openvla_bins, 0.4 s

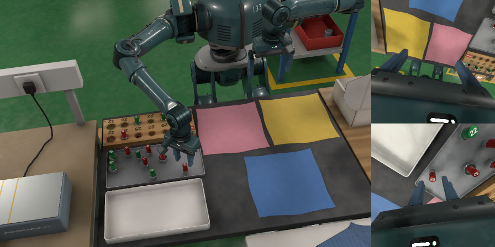R -5 125 1301, 7 69 72, -86 -33 40, 40. L 272 -173 1234, 7 69 72, -99 15 -5, 110. Base. Camera 1097, -7 -69 -72

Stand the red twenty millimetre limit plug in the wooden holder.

130 145 145 128 128 128 93 128 128 128 128 128 128 255 128 128 128
